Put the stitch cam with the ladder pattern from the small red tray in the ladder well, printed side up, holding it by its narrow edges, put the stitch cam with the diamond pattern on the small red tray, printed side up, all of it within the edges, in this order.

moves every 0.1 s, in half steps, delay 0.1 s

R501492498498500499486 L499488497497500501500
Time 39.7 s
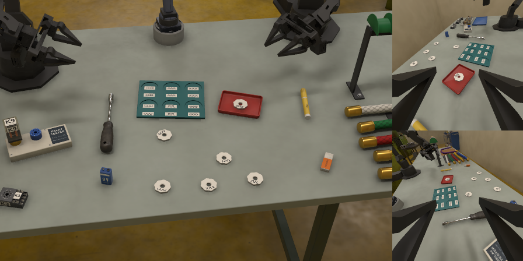C545 R431725539591541498493511401066 L561738566424539447450518585066

R516496499498498499500
R537502499499494502500
R570512500499488504500
R603520502498482506500
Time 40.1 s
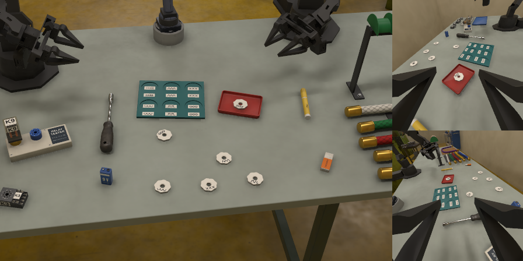C545 R436727539591542501495512401052 L561738566424539447450518585066

R625528505497480508500
R632532508498482511500
R631534510498484511500
R633536511496488509500
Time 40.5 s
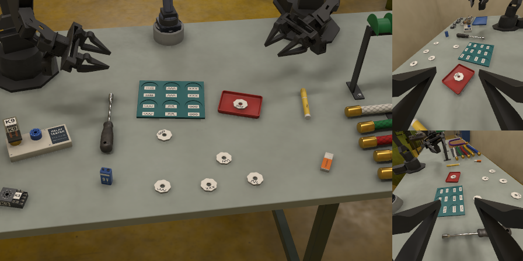C545 R455734541587549511506512401052 L561738566424539447450518585066

R635536512496488509500
R635536515493490510500
R635534515493492510500
R636536513493492510500
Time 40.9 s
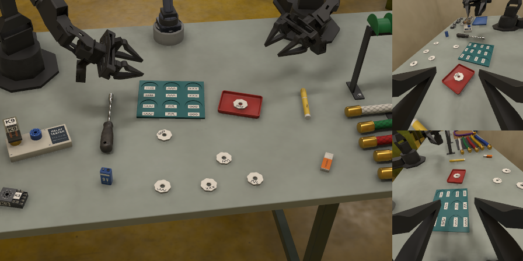C545 R476742545582555516512511401052 L561738566424539447450518585066

R637536512493494510500
R637536512493494510500
R636536513492496509500
R635534515492496509500
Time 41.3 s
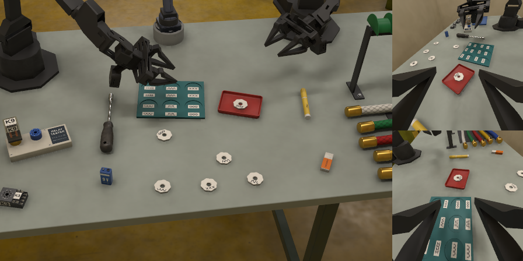C545 R497750548577562518514511402052 L561738566424539447450518585066

R635536515489496509500
R634536517489498509500
R634538517489498509500
R634538517489498509500
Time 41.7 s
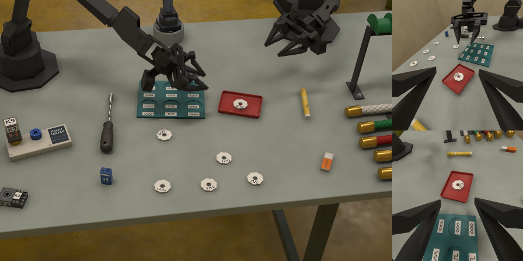C545 R518759551572568516513509401052 L561738566424539447450518585066

R624536514490498508500
R607534513491498506500
R581524509492498504500
R557512505492498502500
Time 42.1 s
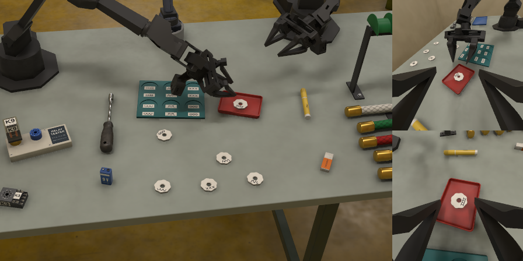C545 R535768554567573514513508401052 L561738566424539447450518585066

R538498502
R526488498
R518482498
R514480500498500496500
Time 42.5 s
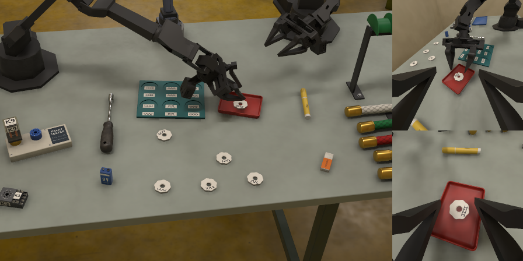C545 R538770554566574513513505401052 L561738566424539447450518585066

hold
hold
R509482501
R504498501498502499500
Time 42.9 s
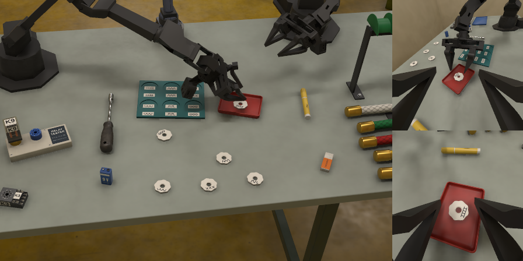C545 R539770554566574512513505401052 L561738566424539447450518585066

R503518499497506501500
R501532498497508501500
R502538501498508503500
R503530502
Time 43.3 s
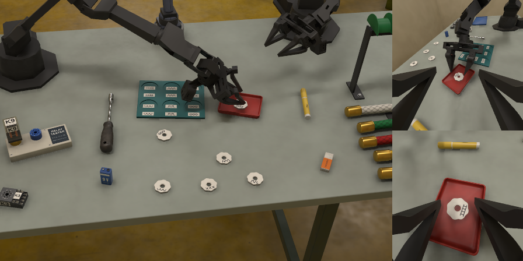C545 R538776553565576510509505401052 L561738566424539447450518585066

R503518502498502499500
R503506502
R502500501
hold
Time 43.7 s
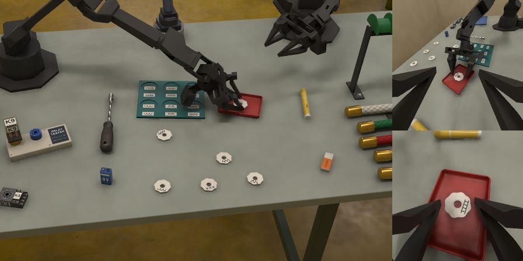C545 R538780553564576509508504400052 L561738566424539447450518585066

R504492501
hold
hold
R504490501499500497482
hold
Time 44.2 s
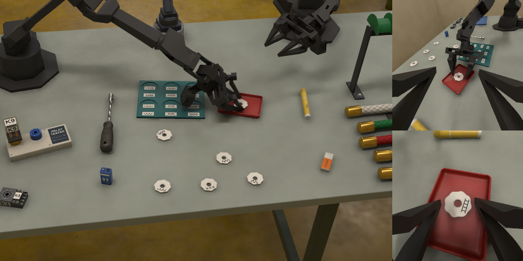C545 R538780554564576509508504400048 L561738566424539447450518585066

hold
hold
hold
R503490499499500497493
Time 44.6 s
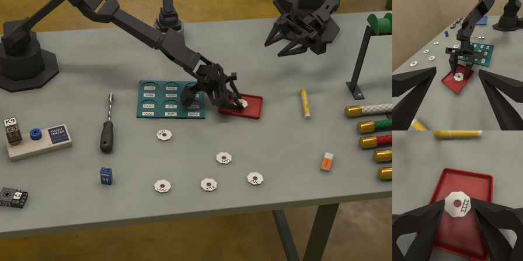C545 R538780554564576509508505400039 L561738566424539447450518585066

R506468499498500496504 L491490489497500501486
R508426498498500492500 L474496475500500500500
R493396500497500491500 L450504456504502498500
R467378506 L425514439508504496500
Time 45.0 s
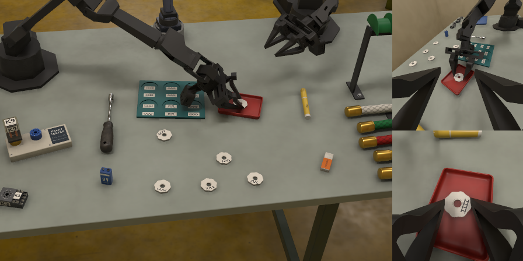C545 R537779554564576509508505400039 L558739564424541449451517585052

R434380511496498488500 L405520430509504494500
R405406515 L394526425510506492500
R387430517 L389528422511504491500
R376446522500500490500 L389528417511504491500
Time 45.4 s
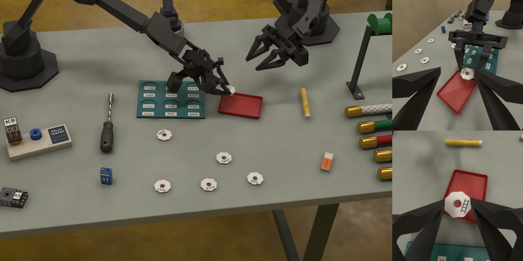C545 R521768558565575510511504401039 L540746551425549455453510588052

R374454528 L389526417508504491500
R378460533501500491500 L387526418507504490500
R381464535501500491500 L383526420507502490500
R384468535 L377524421507502490500
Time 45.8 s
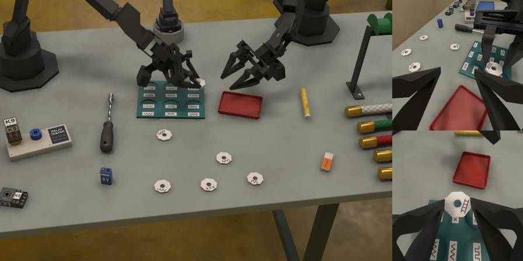C545 R500767564566575512514503401039 L523753539427556460454504589052

R385474533500500493500 L376522423507504490500
R386484531500500493500 L378520424507504490500
R397496527 L383520427506504487500
R414508519500502493500 L390522434506506487500
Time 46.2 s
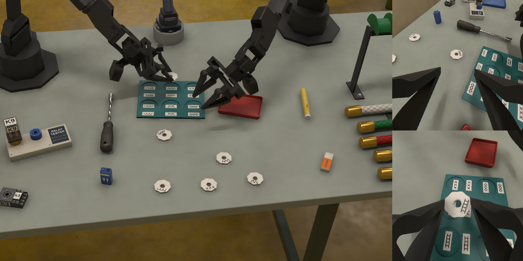C545 R484767569566574513517503401039 L506759529430562465454499589052

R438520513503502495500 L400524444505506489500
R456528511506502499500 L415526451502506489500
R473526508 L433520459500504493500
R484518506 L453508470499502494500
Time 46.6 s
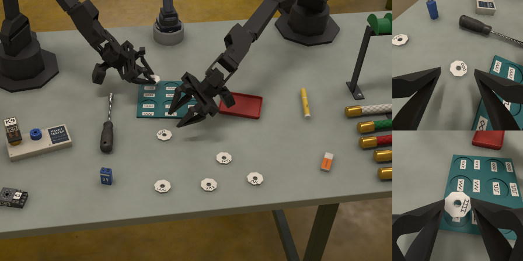C545 R475772571566574514518503402039 L492767521434569470456496590052

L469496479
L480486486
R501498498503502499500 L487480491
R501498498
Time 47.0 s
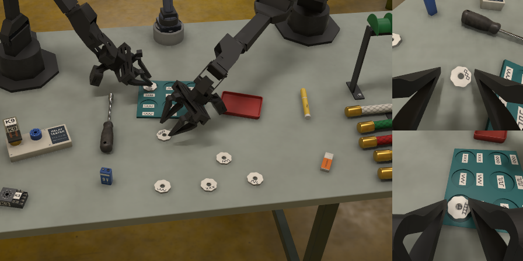C545 R474774571566574515517505402033 L489770519435570471456497590052

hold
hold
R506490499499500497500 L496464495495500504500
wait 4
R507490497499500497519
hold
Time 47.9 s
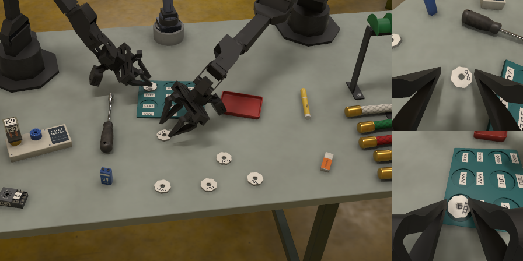C545 R473774571566574515517505402038 L489770518435570471456497590052

hold
hold
L496466495
R506502495501498496500 L492484504495504504500
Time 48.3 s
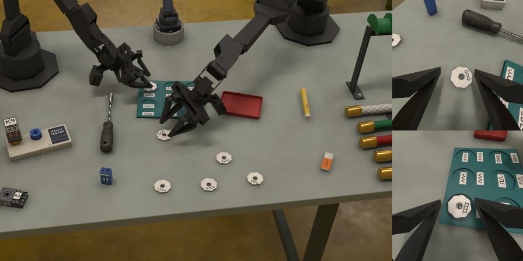C545 R473774571566574515517505402052 L489770519435570471456497590052

R507516493501494496500 L488508514498508503500
R502526494502494497500 L488522514499508502500
R497524498503498499500 L490522508
R496514502503500499500 L493518503
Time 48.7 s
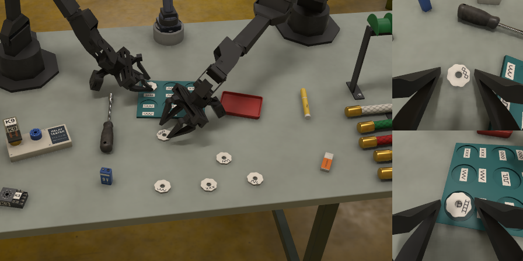C545 R474777571566573517520505402052 L488774520434571473459497591052

L497508498
R493510503 L498498496498500503500
hold
hold
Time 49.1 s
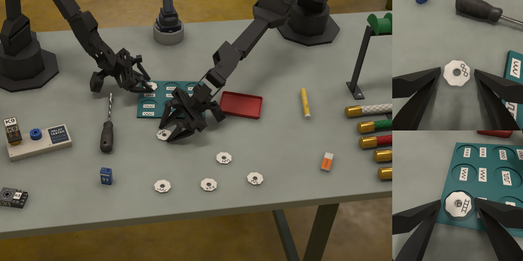C545 R474777571567572517520505402052 L488777520434570474460497592052

R493510503502500504482
hold
hold
hold
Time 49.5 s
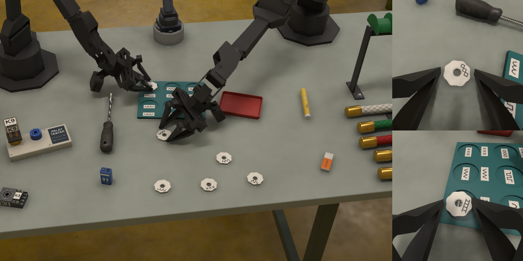C545 R474777571567572518519507402039 L488777520434570474460497592052

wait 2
R498500499497498501493
R508476491495498497504
R513458487493498493500
R515454486
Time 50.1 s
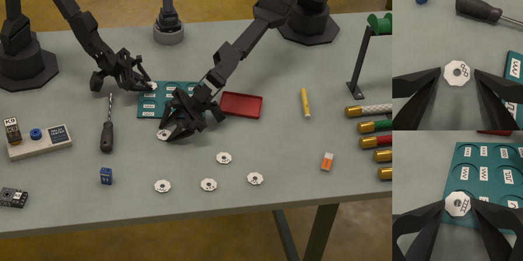C545 R473777571566573518520507402039 L488777520434570474460497592052

R517454485 L498490499
R515464489
hold
hold
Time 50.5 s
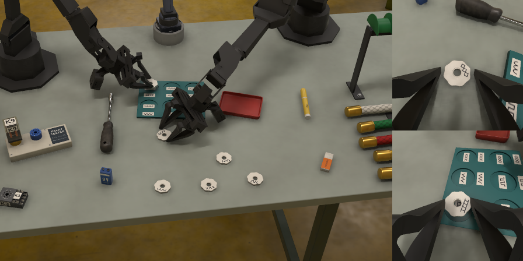C545 R474774570567572518520505402039 L488777520434570474460497592052

hold
R500502493497502498500
R492524494498502503500
R488532497
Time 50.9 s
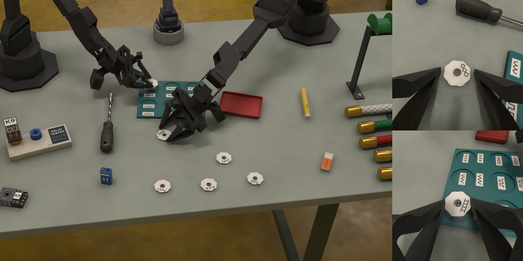C545 R474775570567572517521503402039 L488777520434570474460497592052

R489530498
hold
R497510498
hold
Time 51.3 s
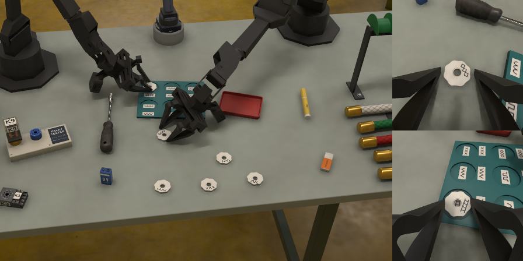C545 R473778570567573516520504402039 L488777520434570474460497592052

hold
R494510498501502503510 L498490499497500501483
R494510498501502503505
hold
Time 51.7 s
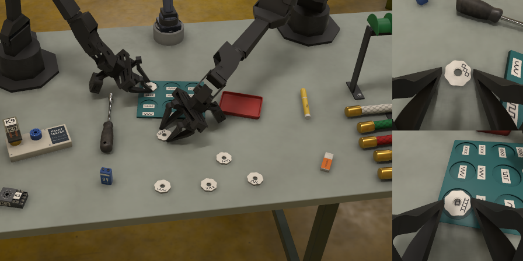C545 R473778570566573516520504402044 L488777520434570473460497592040

hold
hold
L496490502499500502493
R497492501502500501500 L494464501496500502504
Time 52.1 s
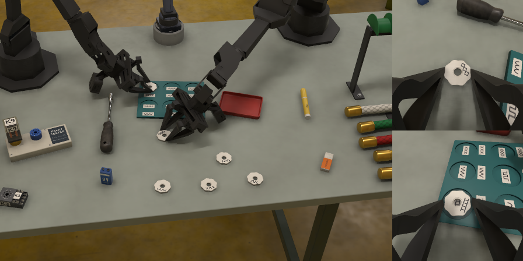C545 R473778570567573516520504402044 L488777520434570473460497591039

R502464501500500500500 L494420501495502504500
R496432502499498497500 L510386510492500504500
R489400502 L536364525491496506500
R484384501493494488522 L568364539488490507500
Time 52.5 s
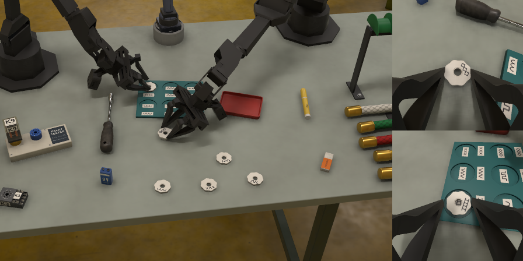C545 R471772571565574518519507402044 L490772522434571474460496592039

R484386499 L598392548490484508500
R488402497494496491500 L619426552494480505500
R496422495 L627448555495478504500
R503438492494498491500 L626458557495478504500
